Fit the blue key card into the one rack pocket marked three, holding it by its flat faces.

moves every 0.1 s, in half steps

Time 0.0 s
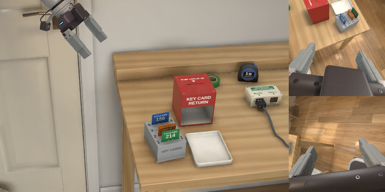C535 R339669464560572465423541452094e300561499 L470672562564573475461503408094e422563571

R498500501 L498498501
L502498499
L512502498499496498500
L528508497499492498500
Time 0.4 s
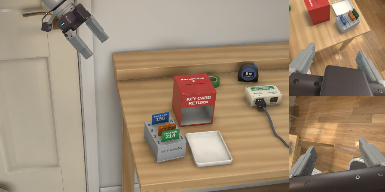C535 R339669464560572465423541452094e300561499 L472673562565572476463502407094e423563570

L547514495499486496500
R499498498 L565518491499480496500e545526477
L577524485498476494500e556534467
L584534474498472494500e565544455
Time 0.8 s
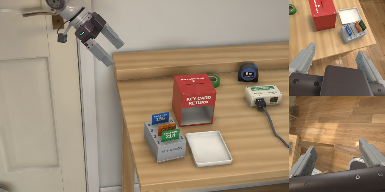C535 R339669464560572465423541452094e300560499 L487678560570570485477502403094e432569566

L583540464498468494500e565550441
L575544454498466492500e563556429
Re500500500 L564548445499466492500e552560416
L547552438500466494500
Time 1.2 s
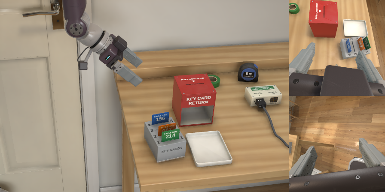C535 R339669464560572465423541452094e300560499 L503688550574567502502501400094e445581551

L529552436499466496500
L513550437499470496500
L500548441499474496500
L490542451499478498500
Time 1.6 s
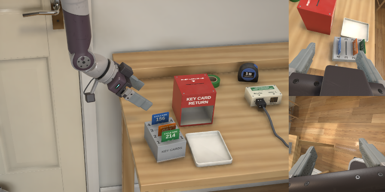C535 R339669463560572465423541452094e300560499 L506699537574565518523500403094e450593533

L486532463499482498500
L487520475499488498500
L492510488500494500500
L495502497
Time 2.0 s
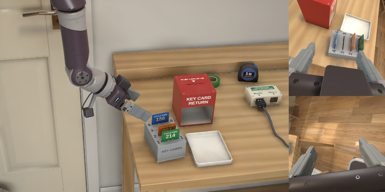C535 R339669463560572465423541452094e300560499 L505704533572565524531500405094e450599524

hold
hold
L498498501
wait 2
L496496501
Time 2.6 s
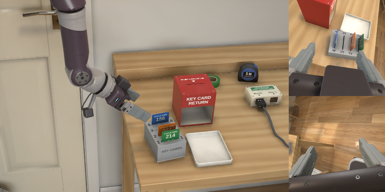C535 R339669463560572465423541452094e300560499 L504704533572565524531500405094e450599524

hold
hold
hold
L506504504500500500460
L513512508499500498460
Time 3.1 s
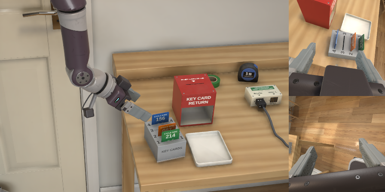C535 R339669463560572465423541452094e300560499 L505704533572565523531500405077e450600524

L520516510501500497460
L523520511502500499460
L525524513500502500466
L527526512
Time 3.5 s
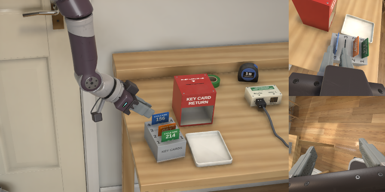C535 R339669463560572465423541452094e300560499 L511710535573564523530501405018e453605526

L527526510
L525524511
L520518508
L515514508
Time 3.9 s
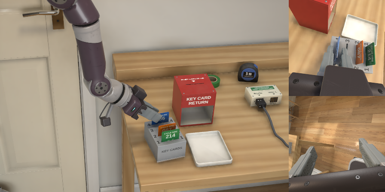C535 R339669463560572465423541452094e300560499 L517715537573564523530501405018e456612529

L508508504
L503502501
L500498500
hold
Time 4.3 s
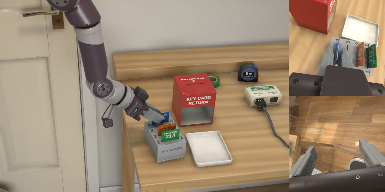C535 R339669463560572465423541452094e300560499 L518716537573564523530501405018e456613529

L498498501502500499482
hold
hold
hold
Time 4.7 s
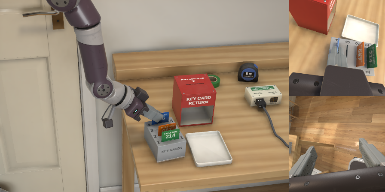C535 R339669463560572465423541452094e300560499 L518716537573564524530501405001e456614529

hold
hold
L499490503
L499480503
L498470501
